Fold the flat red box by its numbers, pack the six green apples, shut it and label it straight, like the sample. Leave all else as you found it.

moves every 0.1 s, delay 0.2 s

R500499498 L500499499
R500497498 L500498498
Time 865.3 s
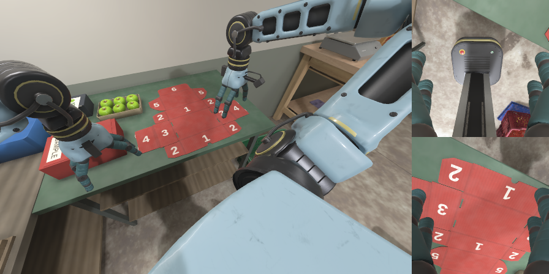C551 R523579354500600500434500425112t519434631i519566631m481566631r481434631e578506304 L437584293500600500566500575112t519566631i519434631m481434631r481566631e402539225 E452550

R500492499e499493501 L500493498e500493500
R500485499e499486501 L500486498e500486500
R500478499e500479501 L500477499e500479501
R501471498e500475500 L500471499e501474501
R501468498e500473500 L501468499e501472501
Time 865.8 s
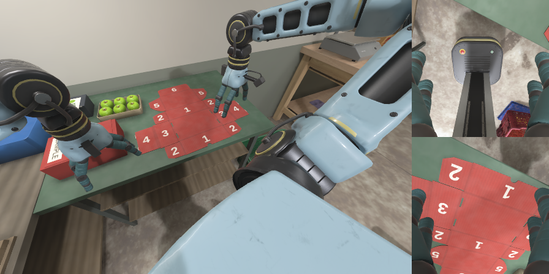C551 R523579354500600500434500425112t519434631i519566631m481566631r481434631e578505303 L437583293500600500566500575112t519566631i519434631m481434631r481566631e402538225 E452550

R500469498e500473500 L501470498e501472501
R500472499e499474501 L500472498e500474500
R500473499e499475501 L500474498e500475500
R500475499e499475501 L500475499e500476501
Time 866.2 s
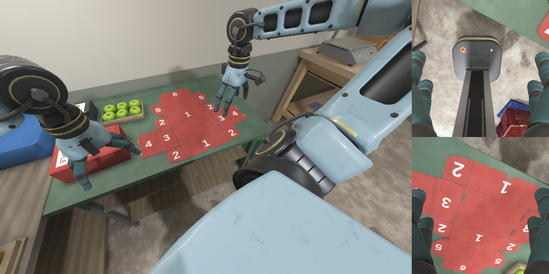C551 R523578354500600500434500425112t519434631i519566631m481566631r481434631e578505303 L437582293500600500566500575112t519566631i519434631m481434631r481566631e402538226 E452550

R500475498e500475501 L500475499e500475501
R500475498e500475502 L500475499e500475501
R500473498e500474501 L500474498e500474500
R500473498e499474501 L500474498e500474500
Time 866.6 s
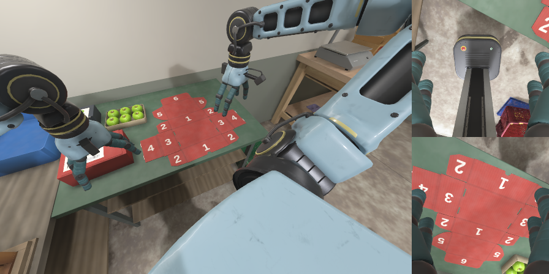C551 R523578354500600500434500425112t519434631i519566631m481566631r481434631e578505303 L437582293500600500566500575112t519566631i519434631m481434631r481566631e402537226 E452550

R500474499e499474501 L500474498e500475500
R500474499e499475501 L500474499e500475501
R500476499e500476502 L500476499e500476501
R500481498e500476503 L500481499e499478501
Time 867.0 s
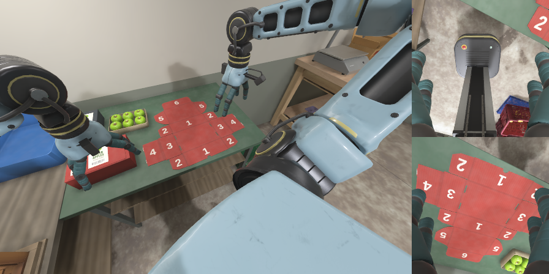C551 R523578354500600500434500425112t519434631i519566631m481566631r481434631e578505303 L437582293500600500566500575112t519566631i519434631m481434631r481566631e402538225 E452550

R500489498 L500489498
hold
hold
hold
